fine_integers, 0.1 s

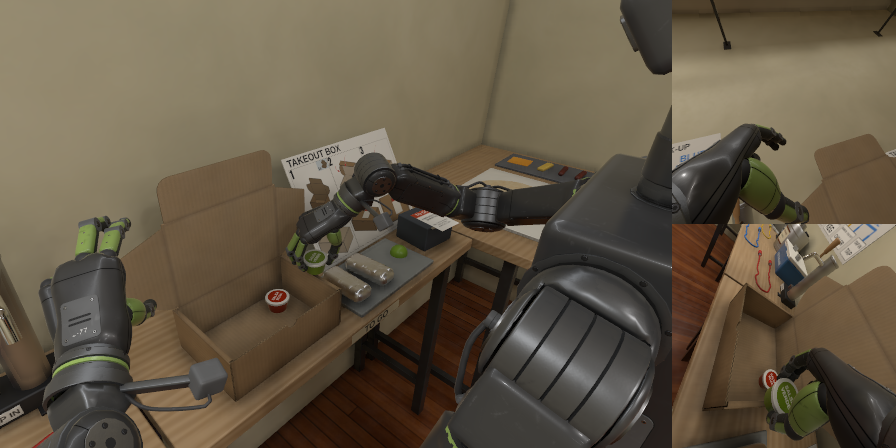R 516 24 940, 20 -9 -97, 49 87 2, 41, tips 15 17 124, 23 71 125, 6 74 125, -10 42 56, -22 42 51. L 465 378 1128, 75 -56 -34, -41 1 -91, 89, tips 15 5 124, 24 -99 125, 6 -99 125, -10 -40 66, -21 -39 60. Base. Camera 23 506 1412, 59 -65 -49, -73 -68 2
51588,2435,93959,7359,28251,-505,4065,1537,1692,12433,2347,7076,12488,646,7439,12509,-1036,4212,5593,-2194,4179,5130,46529,37825,112789,-12724,19172,-15145,8859,1529,488,12422,2360,-9862,12542,597,-9880,12526,-964,-4028,6642,-2148,-3940,5997,0,0,0

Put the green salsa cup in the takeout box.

51058,6549,93538,6996,28306,-317,2594,1637,2734,12251,2288,6654,12399,631,6755,12404,-1059,4240,5567,-2155,4175,5123,46524,37880,112772,-12718,19177,-15143,8807,1522,497,12419,2390,-9836,12536,602,-9835,12527,-964,-4028,6650,-2132,-3942,6006,2,4,0
